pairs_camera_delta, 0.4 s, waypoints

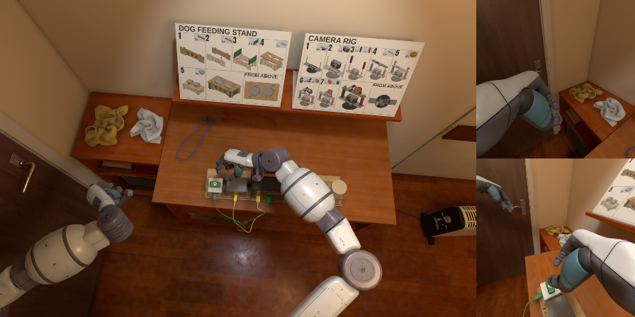R -58 64 1247, -43 58 69, -73 -67 11, 12, tips 21 35 153, 23 81 155, 9 54 93. L -468 111 1147, 4 -15 99, 94 34 2, 3, tips 21 -42 153, 24 -75 155, 9 -54 93. Base. Camera 2181, 1 -38 -93

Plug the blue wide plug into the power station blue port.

R: position x=+1 y=+0 z=-1 rotation rx=+0.0 ry=+0.0 rz=+0.3 grip=+1 thumb thumb_x=+1 thumb_y=+0 thumb_z=+0 index index_x=+0 index_y=+0 index_z=+0 middle middle_x=+0 middle_y=+0 middle_z=+0 | L: position x=+1 y=+1 z=-1 grip=-1 thumb thumb_x=+0 thumb_y=+0 thumb_z=+0 index index_x=+0 index_y=+1 index_z=+1 middle middle_x=+0 middle_y=+0 middle_z=+0 | base forward=+103 left=+4 turn_left=+0.0
